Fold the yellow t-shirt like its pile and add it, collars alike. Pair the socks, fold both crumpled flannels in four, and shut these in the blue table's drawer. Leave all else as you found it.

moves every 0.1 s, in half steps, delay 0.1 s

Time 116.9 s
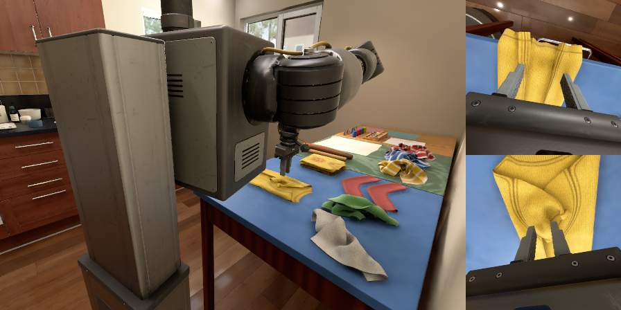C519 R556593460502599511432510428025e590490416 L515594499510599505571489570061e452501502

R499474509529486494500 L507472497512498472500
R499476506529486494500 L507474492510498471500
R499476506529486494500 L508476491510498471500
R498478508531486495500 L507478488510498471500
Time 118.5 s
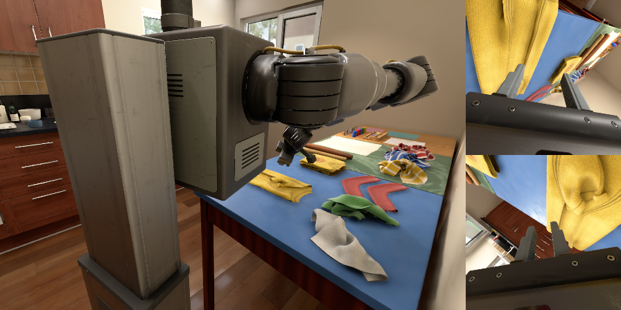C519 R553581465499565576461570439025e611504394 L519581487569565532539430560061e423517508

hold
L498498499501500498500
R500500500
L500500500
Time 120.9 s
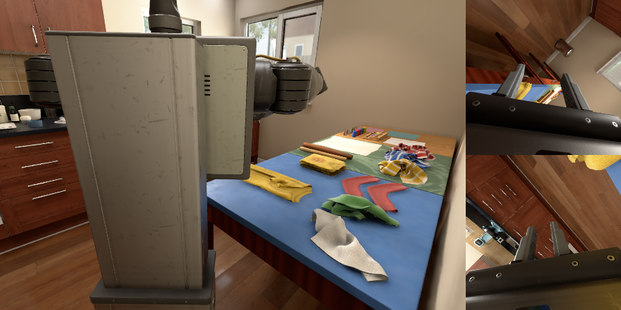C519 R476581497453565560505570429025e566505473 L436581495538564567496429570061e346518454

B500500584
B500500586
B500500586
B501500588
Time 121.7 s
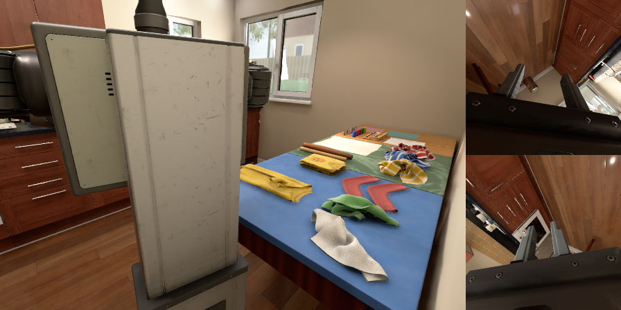C519 R409581486430565530539570440025e500505508 L376581464500564577461429559061e317518384

B500500585
B500500582
B500500578
B500500577
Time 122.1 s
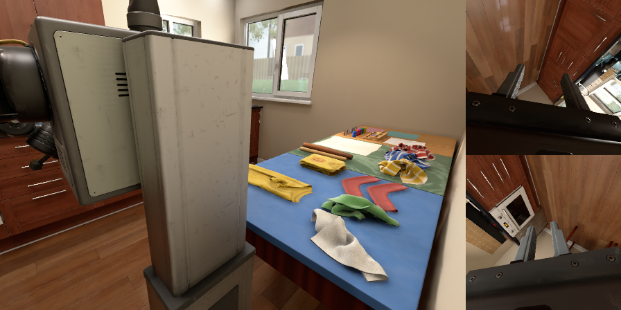C519 R381581468425565512552570452025e464505512 L354581439481564575448429548061e316518347

B500500573
B500500570
B500500565
L502500501 B501500561
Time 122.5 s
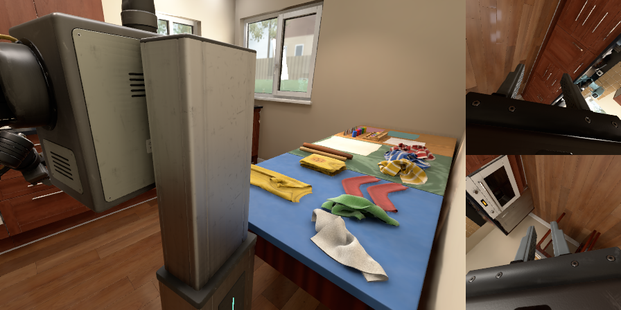C519 R362581448424565496561570464025e433505508 L341581414466564569439429536061e323518316

B501500557
R502500501 B500500553
B500500548
B500500541
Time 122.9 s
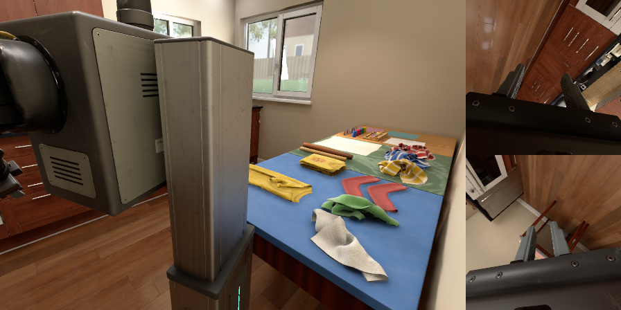C519 R349581431425565484566570474025e410505502 L335581393456564563434429526061e332518295

B500500536
R501500503 L501500503 B500500531
L501500503 B500500525
B500500518
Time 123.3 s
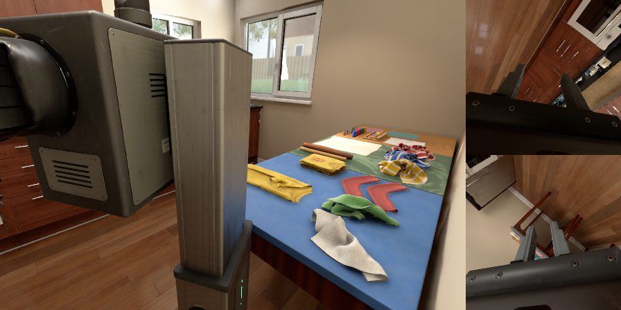C519 R344581420427565477569570480025e398505496 L333581381450564558432429520061e339518283

L501500503500502500500 B500500513
R502500504 B500500507
hold
hold
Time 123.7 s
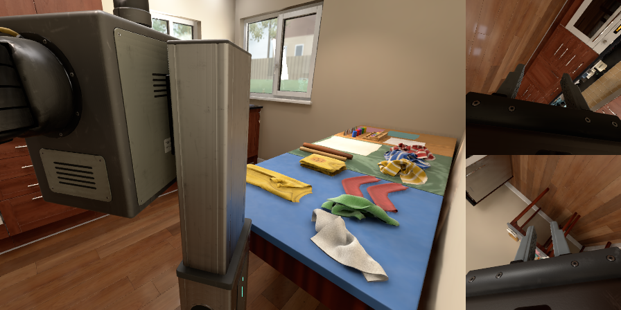C519 R343581417428565475569570482025e395505494 L332582378449564557432429519061e342518279

hold
hold
hold
hold
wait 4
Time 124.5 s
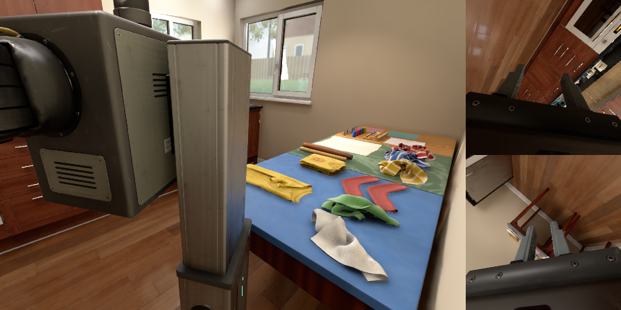C519 R343581417428565475569570482025e395505495 L332581378449564557432429519061e341518279

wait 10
B500500501
B500500504
hold
hold
hold
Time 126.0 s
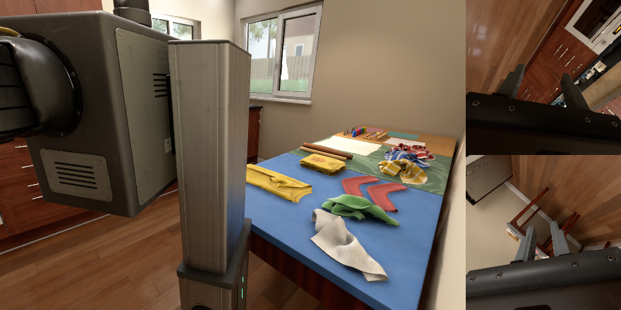C519 R342581416428565475569570482025e394505494 L332582377449564557432429518061e342518278

hold
hold
hold
hold
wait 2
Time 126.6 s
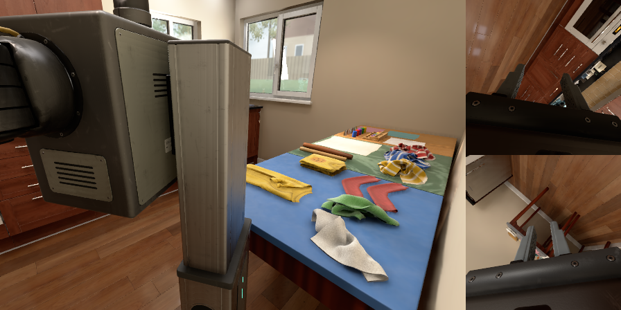C519 R342581416428565475569570482025e394505494 L332581377449564557432429518061e342518278

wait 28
B500500496
B500500489
B500500481
B500500474
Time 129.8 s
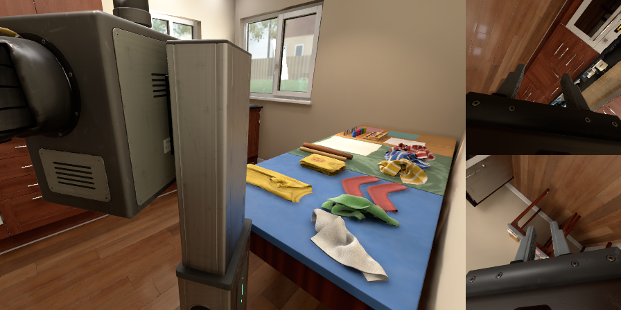C519 R344581420427565477569570480025e398505496 L333581381450564559432429520061e340518282

R501500503 L501500503 B500500467
L501500503 B500500460
R502500501 B500500454
B500500449
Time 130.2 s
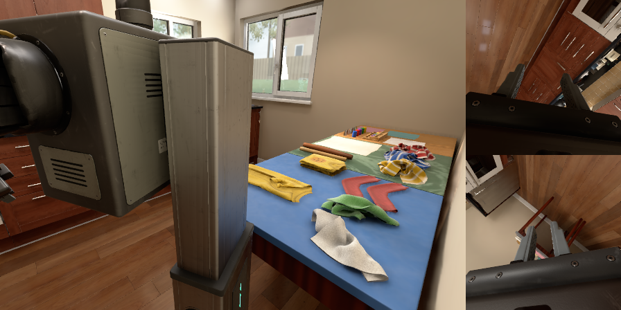C519 R351581433425565485566570473025e413505503 L335582396457564564435429527061e331518297

R502500501 B500500442
B500500436
B500500431
R502498501 L503498502 B500500428
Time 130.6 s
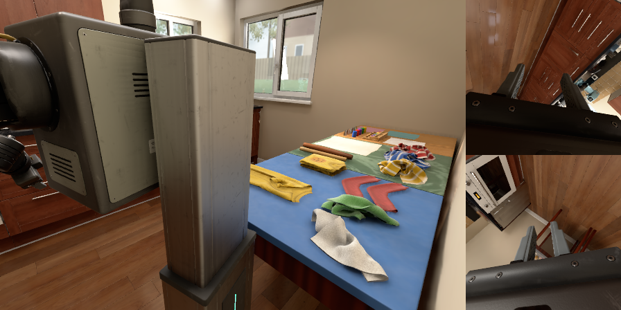C519 R366581453424565499560570461025e440505510 L344582420470564571441429539061e321518323

R502498501 B500500425
L502500501 B500500422
R502500501 B500500418
B500500416
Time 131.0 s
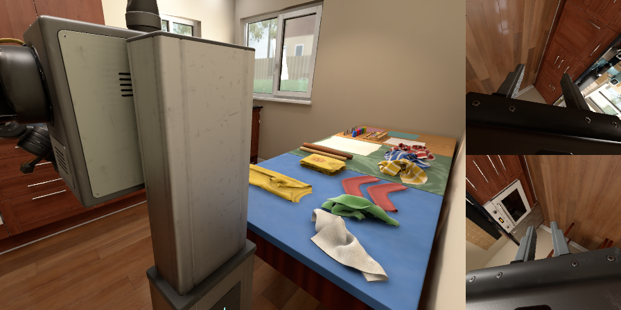C519 R389581474426565517549570448025e475505512 L360582446487564576452429551061e316518358

B500500414
B500500414
B500500415
B500500415
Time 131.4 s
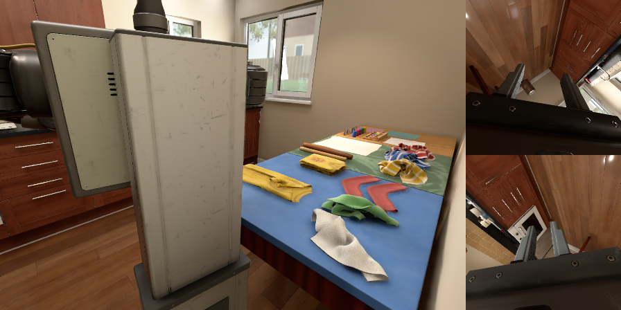C519 R420581490432565535535570438025e512505505 L384582471506564577466429562061e319518395

B500500415
B500500417
B500500421
B500500424
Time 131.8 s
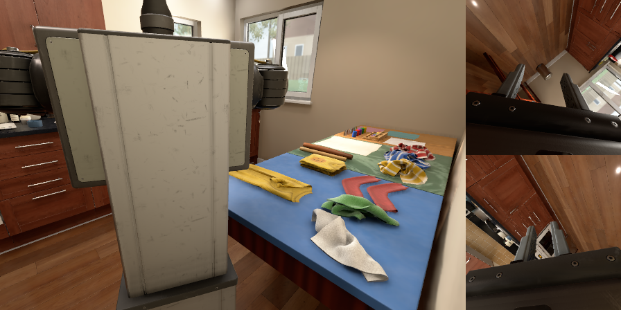C519 R452581497443565550518570431025e545505490 L413582487525564573483429568061e331518430

B500500428
B500500431
B500500437
B500500443
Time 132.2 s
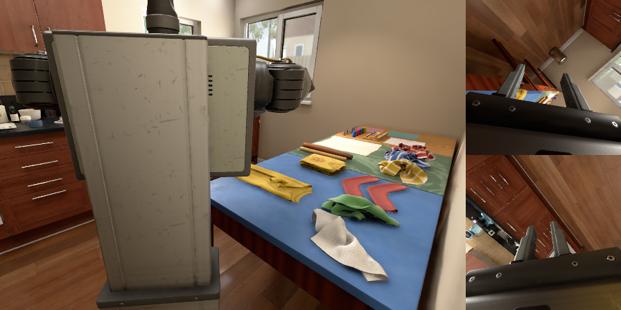C519 R479581497454565561504570429025e569505471 L439582495539564566497429570061e348518456

R498500499 B500500448
L497498498 B500500454
B500500460
R497498501 B500500467
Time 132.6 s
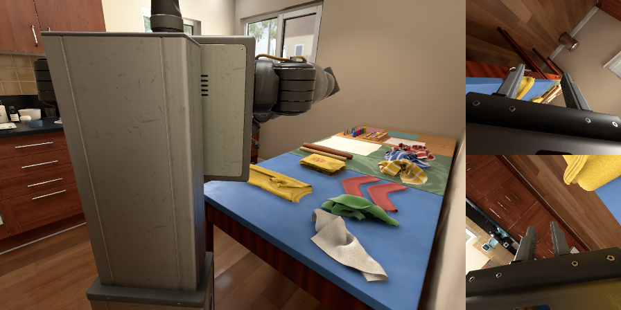C519 R498581494463565567494570429025e583505455 L458581497548564560507429570061e362518472

B500500474
L497500501 B500500481
B500500489
R497500501 L497500501 B498500496
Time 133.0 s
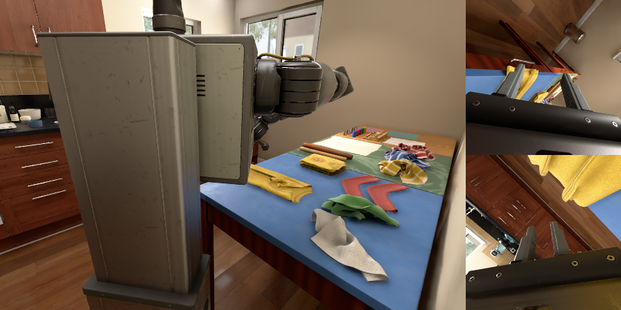C519 R506581492467565569489570429025e588505448 L466581498551564557511429570061e368518478

B490500499
B476500500
B462500500
B450500500
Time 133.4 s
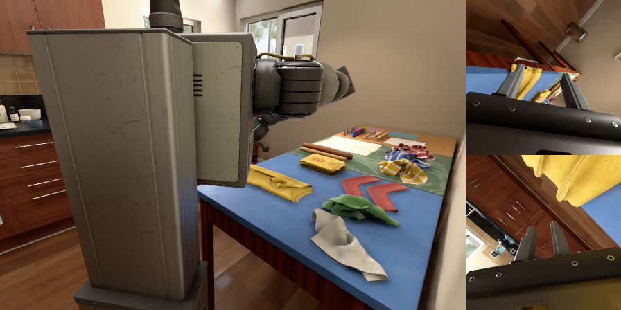C519 R504582484467565569489570429025e587505439 L464582490552564557511430570061e367518469

R500494488 B444500500
B444500500
B450500500
B462500500
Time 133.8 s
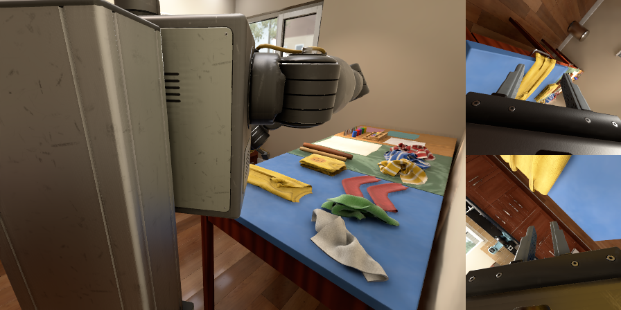C519 R501581459468564569489570430025e583505416 L461581465552564557511429569061e363518446

B475500500
hold
hold
hold
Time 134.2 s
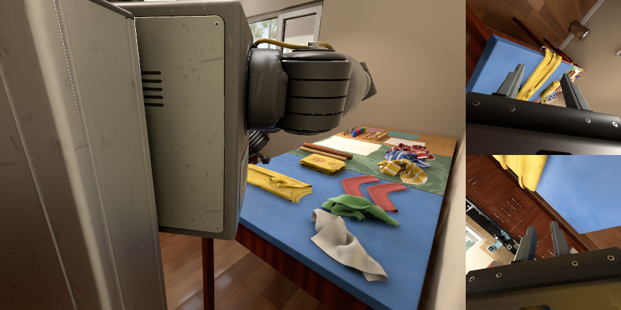C519 R500581453468564569489570430025e582505410 L460581460552564557511429569061e362518440

hold
hold
hold
B500500503
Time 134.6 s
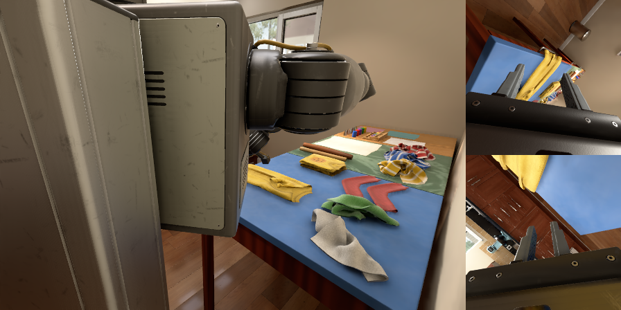C519 R500581454468564569489570430025e582505410 L460581460552564557511429569061e362518440

B500500510
B500500520
B500500529
R496498500 B500500538
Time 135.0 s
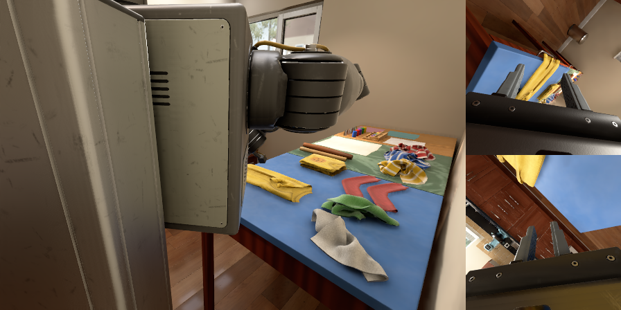C519 R493581456464565567493570429025e578505416 L453581460549564560508429570061e357518435

L496500500 B500500547
R497500501 B500500555
B500500561
B500500567
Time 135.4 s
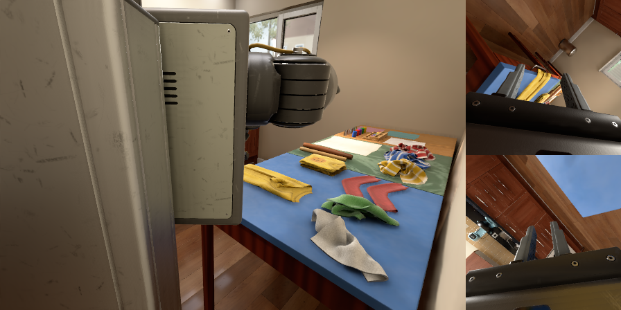C519 R472581460454565561504570429025e562505434 L432582457539564566497429570061e340518417

L499498497 B500500572
R498500499 B500500577
B500500580
L498500499 B500500582
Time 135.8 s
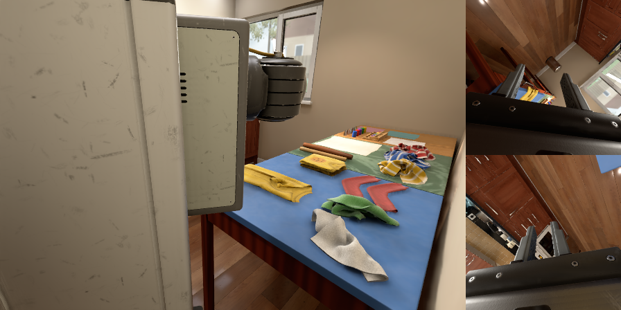C519 R442582459442565549520570432025e535505454 L403581448523564573481429568061e323518388

B500500583
B500500582
B500500582
B500500579
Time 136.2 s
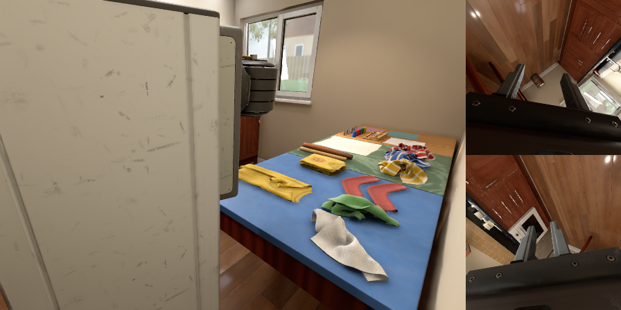C519 R410582450431565533536570438025e501505469 L375581430504564577465429561061e312518353

B500500576
B500500573
B500500566
B500500559
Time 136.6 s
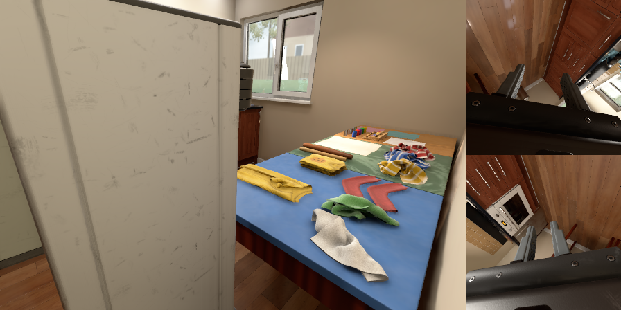C519 R384582437426565518549570448025e470505474 L355581409488564576453429552061e309518320

B500500553
L502500501 B500500545
R503500502 B500500537
L501500503 B500500528
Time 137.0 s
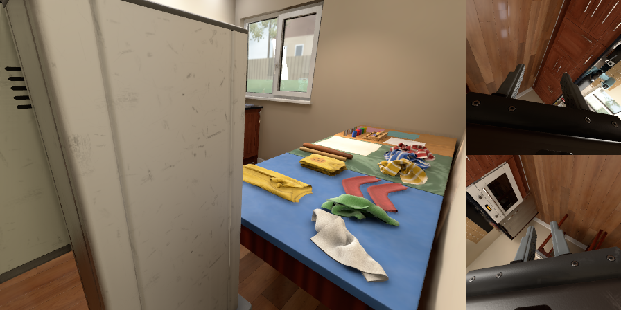C519 R370581425424565507555570455025e449505474 L344582394477564574446429545061e312518300

B500500519
L502498504 B500500509
R503498502 B503500502
B511500499
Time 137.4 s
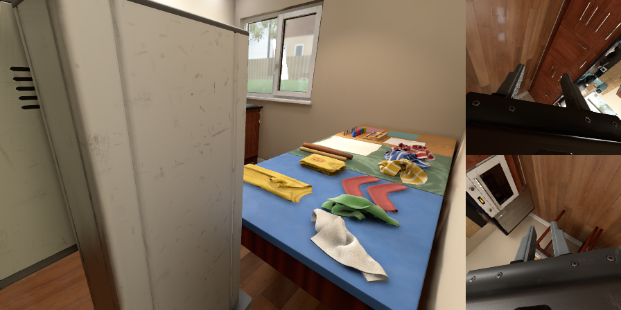C519 R366581422424565505557570457025e444505474 L342581390475564573444429543061e313518295

B521500499
R493504503 B531500499
B539500500
L496504502 B548500500
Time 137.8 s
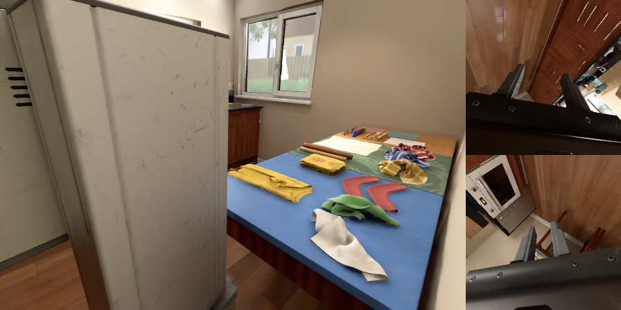C519 R357581430424565505557570457025e435505481 L332581398475564573444429543061e303518303

B555500500
B560500499
B565500500
B568500500
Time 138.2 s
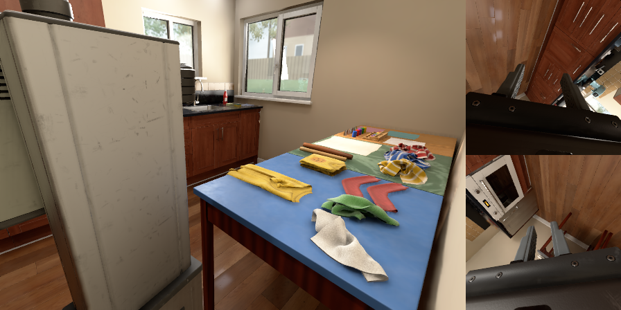C519 R337581445424564505557570457025e415505497 L312581413475564573444429543061e283518318

B569500500
B569500500
B569500500
B565500500
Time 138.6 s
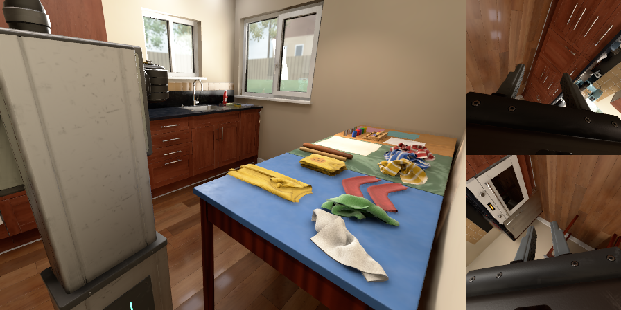C519 R313581463424565505557570457025e391505515 L289582431475564573444429543061e259518336

B561500500
B555500500
B549500500
B540500500
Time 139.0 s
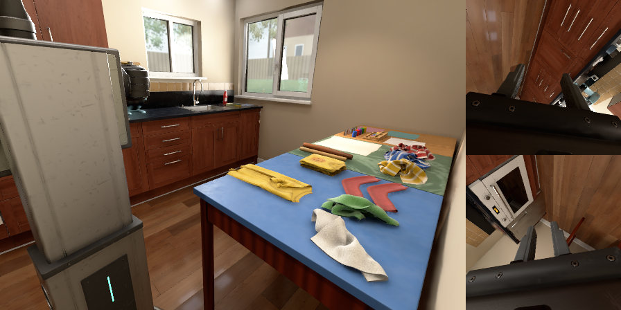C519 R294582478424565505557570457025e372505529 L269582446475564573444429543061e240518351

B531500500
B522500500
B512500500
B505500498
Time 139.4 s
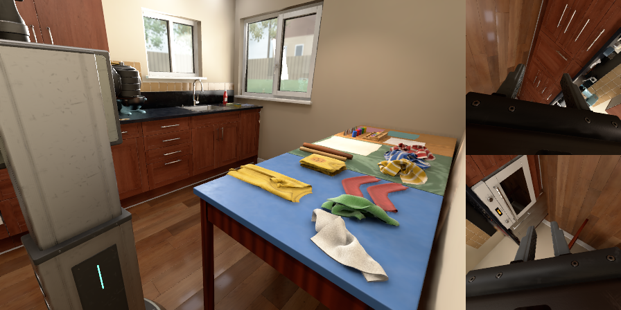C519 R286582484424565505557570457025e364505535 L261582452475564573444429543061e232518357

B505500494
B509500487
B515499480
R499504506 B521499473
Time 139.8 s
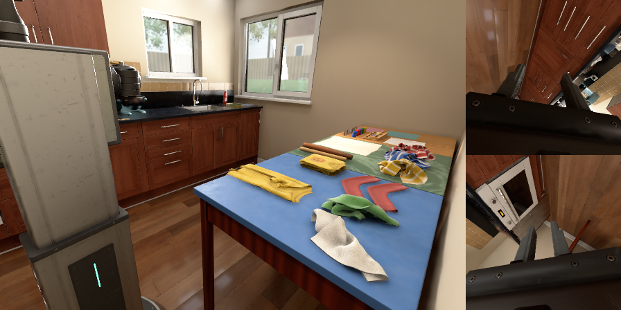C519 R287581489424564508555570455025e366505538 L261581458477564574446429545061e228518364

L499502506 B527499467
B531499462
B537498455
B541498450
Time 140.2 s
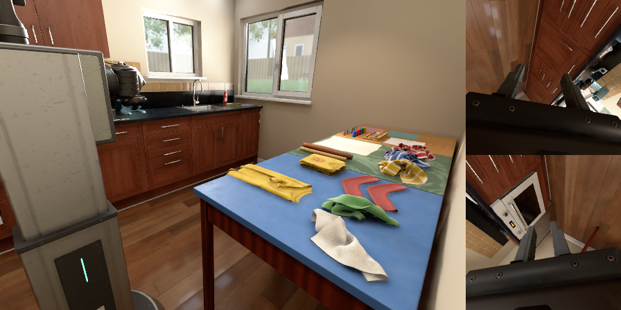C519 R289581508425565516550570449025e374505547 L260581480486564576451429551061e217518391

L501502503 B546498444
R500502504 B549497439
B553496433
B557496430
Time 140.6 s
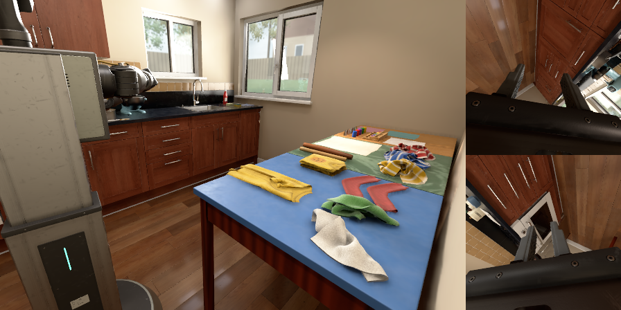C519 R297581537430565530540570441025e388505560 L264582514500564577461429559061e205518435

L503498502 B560496428
B562496424
R502500501 B565495420
B567495417
